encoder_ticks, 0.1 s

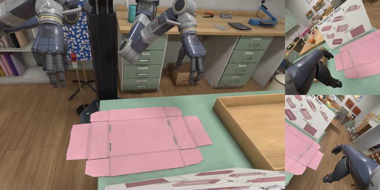R joints 59 91 -61 110 63 -95 58, 498 -262 1018, 10 0 -99, 96 -25 10, 88, tips 15 -5 124, 24 95 126, 6 100 125, -10 40 66, -21 39 60. L joints -36 68 44 96 -36 -101 -26, 570 151 988, 9 -6 -99, -100 4 -9, 88, tips 15 5 124, 24 -95 126, 6 -99 125, -10 -40 66, -21 -39 60. Torso joints 468. Base. Camera 976 -237 1310, -68 36 -64, 41 91 8
2722,3082,1352,3303,2762,963,2708,88,15,-5,124,24,95,126,6,100,125,-10,40,66,-21,39,60,1634,2826,2543,3145,1643,894,1747,88,15,5,124,24,-95,126,6,-99,125,-10,-40,66,-21,-39,60,468,0,0,2048

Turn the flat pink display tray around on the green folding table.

2716,2986,1263,3290,2609,1178,2613,69,15,7,124,24,84,126,6,88,125,-10,41,67,-21,39,60,1534,2731,2584,3237,1755,943,1728,69,15,-7,124,24,-84,126,6,-87,125,-10,-40,66,-21,-39,60,470,0,0,2048
